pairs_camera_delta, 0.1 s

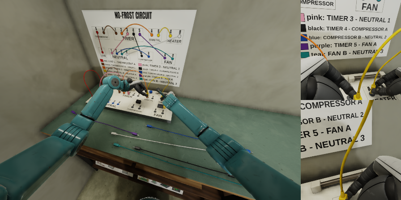R 88 -16 722, -46 16 87, 77 -42 48, 0, tips 15 38 124, 16 58 126, 7 45 63. L -25 -39 634, 69 62 38, -18 65 -74, 1, tips 15 -36 124, 16 -59 126, 7 -45 64. Base. Camera 525, 0 -75 -66

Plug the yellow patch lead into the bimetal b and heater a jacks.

R: position x=+0 y=+10 z=+9 rotation rx=-0.5 ry=+0.1 rz=+0.0 thumb thumb_x=+4 thumb_y=+31 thumb_z=-16 index index_x=+7 index_y=-34 index_z=-17 middle middle_x=+0 middle_y=+0 middle_z=+0 | L: position x=+0 y=+0 z=+1 grip=-1 thumb thumb_x=+1 thumb_y=-7 thumb_z=-2 index index_x=+1 index_y=+7 index_z=-2 middle middle_x=+0 middle_y=+0 middle_z=+0 | base forward=+0 left=+0 turn_left=+0.0
